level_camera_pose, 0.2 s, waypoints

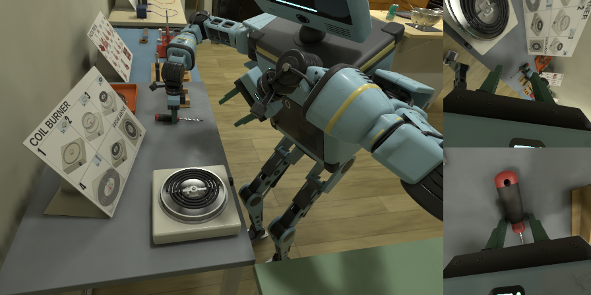R -146 663 973, 0 100 -1, -8 1 100, 44. L 56 371 589, -55 75 37, -63 -66 40, 58. Base. Camera 681, 5 64 77, 100 -8 0
R463666493500600499492501600044 L514593397445575537437434540058 B500500500

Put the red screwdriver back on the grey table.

R463659493500600499492501600044 L514593397445575537437434541058
